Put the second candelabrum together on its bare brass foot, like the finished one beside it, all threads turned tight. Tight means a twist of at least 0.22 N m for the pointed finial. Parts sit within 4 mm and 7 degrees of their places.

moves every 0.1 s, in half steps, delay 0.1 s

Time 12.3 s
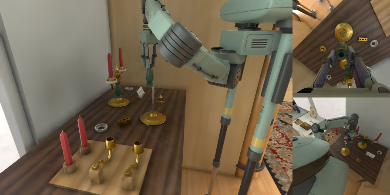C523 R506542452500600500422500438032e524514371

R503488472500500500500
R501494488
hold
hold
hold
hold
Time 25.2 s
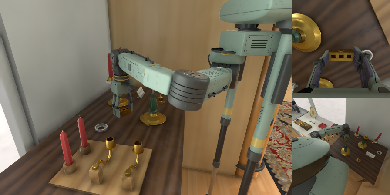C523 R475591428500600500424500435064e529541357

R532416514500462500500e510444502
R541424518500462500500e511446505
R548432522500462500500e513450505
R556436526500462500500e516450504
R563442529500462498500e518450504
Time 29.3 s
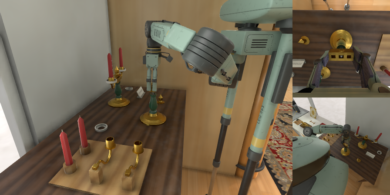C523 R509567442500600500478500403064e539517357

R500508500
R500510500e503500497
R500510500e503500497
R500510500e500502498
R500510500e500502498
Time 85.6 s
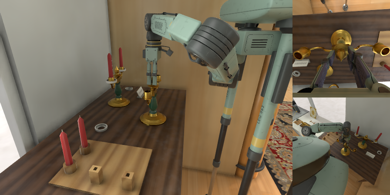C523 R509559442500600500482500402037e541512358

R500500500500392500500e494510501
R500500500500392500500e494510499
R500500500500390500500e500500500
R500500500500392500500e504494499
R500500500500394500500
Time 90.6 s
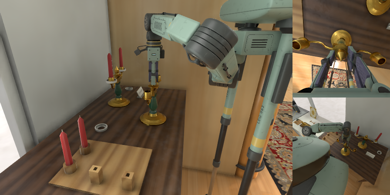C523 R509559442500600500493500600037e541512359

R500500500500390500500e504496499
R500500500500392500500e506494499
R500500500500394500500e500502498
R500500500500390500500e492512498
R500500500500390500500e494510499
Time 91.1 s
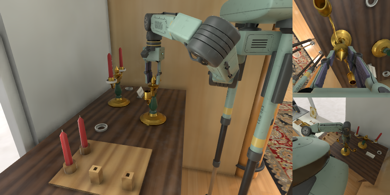C523 R509559442500600500412500547037e542512359

R500500500500390500500e500500500
R500500500500394500500e504494501
R500500500500390500500e500500500
R500500500500392500500e498502500
R500500500500392500500e502496500
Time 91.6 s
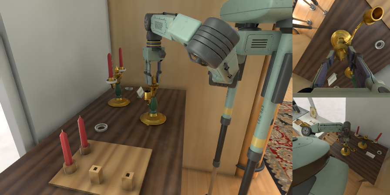C523 R509559442500600500415500447037e541512358

R500500500500390500500e506492501
R500500500500390500500e500500500
R500500500500394500500e492510500
R500500500500394500500e494508501
R500500500500392500500e502498500
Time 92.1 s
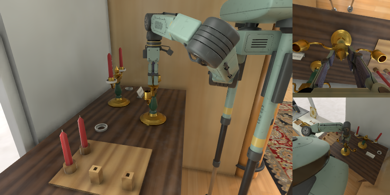C523 R509559442500600500501500400037e541513358

R500500500500390500500e504494501
R500500500500390500500e500500500
R500500500500394500500e498502500
R500500500500398500500e508490500
R500500500500414500500
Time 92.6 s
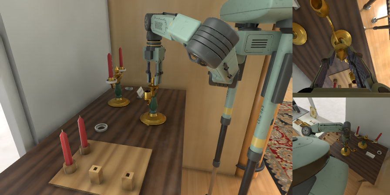C523 R509559442500600500585500448037e541512359

R500500500500440500483
R500500500500488500500
R500500500500536500500
R500500500502574500500
R500500500500600500500
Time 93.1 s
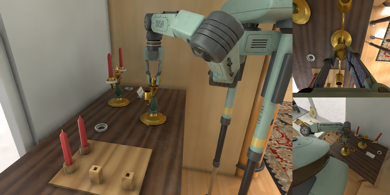C523 R509559442500600500598500478027e543510359

R500500500500608500500e461554501
R500500500500610500500e479530501
R500500500500608500490e496504501
R500500500500610500500e502496500
R500500500500608500500e500502498
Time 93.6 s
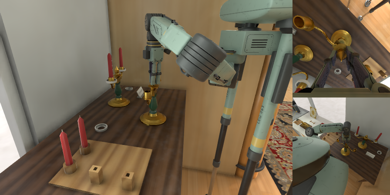C523 R509559442500600500535500406026e535521358

R500500500500604500500e498504500
R500500500500578500500e496506501
R500500500500552500500e500500500
R500500500500538500500e506490499
R500500500500538500500
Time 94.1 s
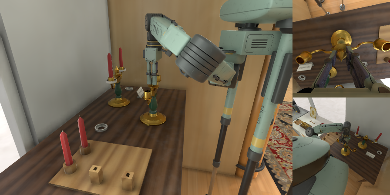C523 R509560442500600500457500410026e535521358

R500500500500536500500e494510501
R500500500500536500500e502498500
R500500500500536500500e508488500
R500500500500536500500
R500500500500536500500e494510501
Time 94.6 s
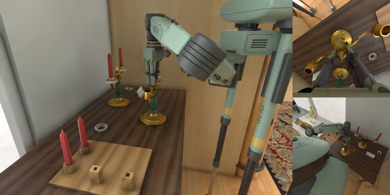C523 R509560442500600500429500430026e536520358

R500500500500536500500e500500500
R500500500500534500500e506490499
R500500500500536500500
R500498500500536500500e494508501
R500498500500536500500e502496500
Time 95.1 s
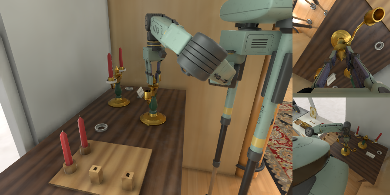C523 R509560442500600500409500458026e535521358

R500498500500536500500e508488500
R500498500500536500500
R500498500500536500500e492512500
R500498500500540500500e502496499
R500498500500566500500e502496500
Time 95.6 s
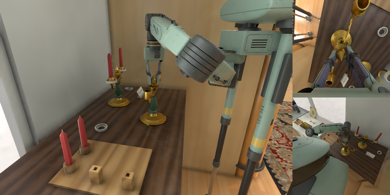C523 R509560442500600500400500491026e535522358

R500498500500594500500e498502501
R500498500500608500500e500498502
R500498500500608500500e504494501
R500498500500610500500e500500500
R500498502500604500500e498500501
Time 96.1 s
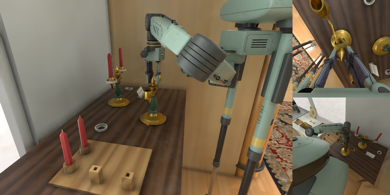C523 R509560442500600500427500568026e536521358

R500498502500578500500e496504501
R500498500500550500500e500500500
R500498500500540500500e506490499
R500498500500536500500
R500498502500536500500e491508504
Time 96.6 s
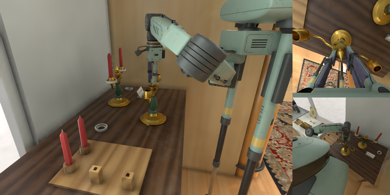C523 R509560442500600500485500599026e536521358

R500500500500498500500
hold
hold
hold
hold
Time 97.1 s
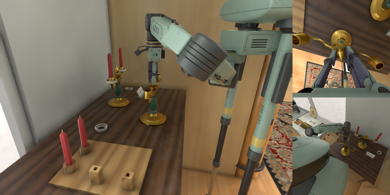C523 R509560442500600500490500600026e536521358

R500500500500476500538
R500500500500450500500
R500500500500422500500e531454501
R500500500500402500500e529460501
R500500500500392500500e518476500
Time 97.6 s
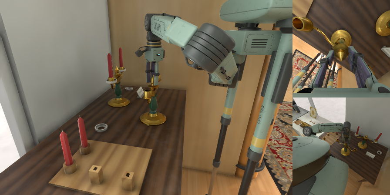C523 R509560442500600500448500586046e539515358

R500500500500392500500e506492499
R500500500500392500500e500500498
R500500500500394500500e500502498
R500500500500416500500e500502498
R500502500500438500500
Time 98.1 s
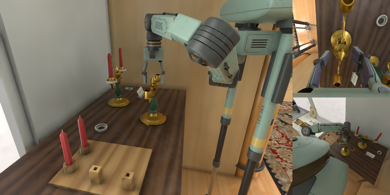C523 R509560442500600500400500504064e542512358

R500512500500468500500e500502498
R502520500500490500497e489522495
R500522500e483532494
R498520500500500500477e485528494
Re490516498
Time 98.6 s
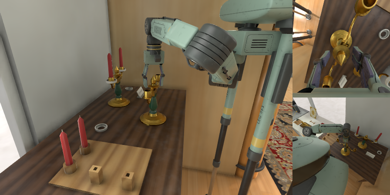C523 R509564442500600500402500482064e540515358

hold
hold
hold
hold
hold
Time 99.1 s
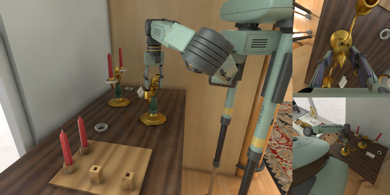C523 R510565442500600500402500482051e539517357

hold
hold
hold
R500500500500504500500
R500500500500514500500
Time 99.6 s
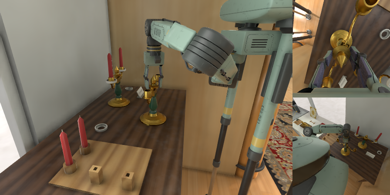C523 R510565442500600500402500483051e539517357

R500500500500526500500
R498500500500532500500
R498500500500532500500e492514500
R500500500500526500500
R500500500500520500500
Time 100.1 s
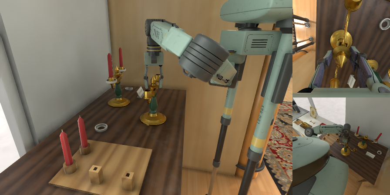C523 R509565442500600500400500506051e537521357

R500500500500512500500
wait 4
R500502500
hold
hold
R500502500500514500500
R500502500500526500500
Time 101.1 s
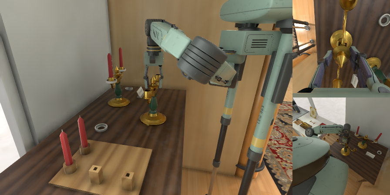C523 R509565442500600500401500512051e536522357

R500502500500530500500e492516498
R500502500500528500500e502498499
R500502500500520500500
hold
hold
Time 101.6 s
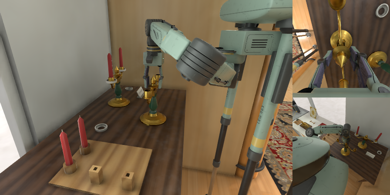C523 R509565442500600500405500531051e535523357

R500502500500504500513
hold
hold
hold
hold
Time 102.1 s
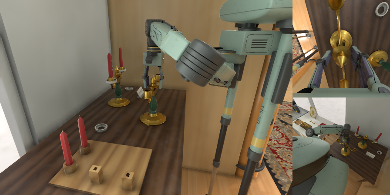C523 R509565442500600500405500532061e535524357

hold
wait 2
R500478500
R500456500
R500434500e506466510
R499424506500500500516e502456517
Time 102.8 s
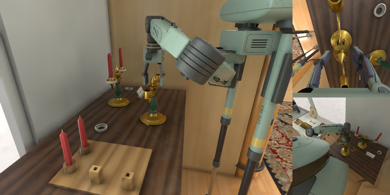C523 R509560442500600500406500533064e535522358

R499438537500504500500e481454537
R500462570500508500500e459456558
R499488592500510500500e446462571
R498506602500512500500e442468581
R499518607500512500500e430492588
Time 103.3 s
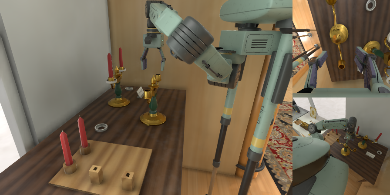C523 R509547455500600500407500537080e528510370

R499524609502512500500e422514595
R499526609502514500500e434510595
R499526607502514500500e451500595
R498526604502514500500e458504597
R495526606502516500500e451530603
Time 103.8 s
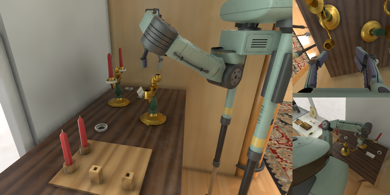C523 R509553484500600499413501549080e510509396

R491528607502516500500e456536607
R487530606502514500500e472524602
R483530605502514500500e483518599
R477530606502516500500e487522598
R466530599501516502500e494522593
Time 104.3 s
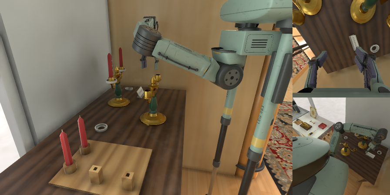C523 R506560513501600499420501560080e501515424

R458530597501516502500e499522590
R446528590501514502500e504524585
R433530583502514500500e507528582
R422530568502514500500e510528572
R414532558501514502500e513530567
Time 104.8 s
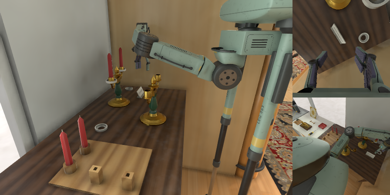C523 R493567538501600499430501571080e501522450

R413544553503514503500e515534567
R419560547501514502500e517540566
R434576536501512502500e514544553
R448590527501510502500e510552537
R465590516501508502500e503548521
